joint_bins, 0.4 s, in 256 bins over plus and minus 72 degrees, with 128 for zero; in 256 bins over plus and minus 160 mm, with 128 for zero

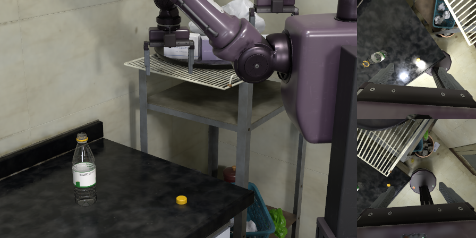R joints 141 -8 -110 74 -80 56 168, 435 89 443, 0 0 -100, 0 -100 0, 110. L joints 6 133 0 118 -72 41 123, 366 400 369, 0 0 -100, 0 -100 0, 110. Torso joints 781. Camera -1259 528 850, 93 -9 -36, -9 -100 0

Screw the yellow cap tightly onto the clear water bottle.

128 128 128 128 128 128 128 255 129 126 127 130 128 126 130 162 128
